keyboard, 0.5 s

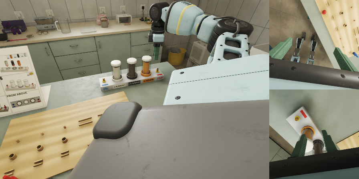R 114 319 670, 1 100 0, -3 0 -100, 40. L -298 183 60, 0 100 0, 34 0 94, 110. Base. Head -70 40. Camera 500, 0 64 77, 100 0 0

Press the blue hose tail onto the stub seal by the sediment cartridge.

R> a28 r2 s60 q19
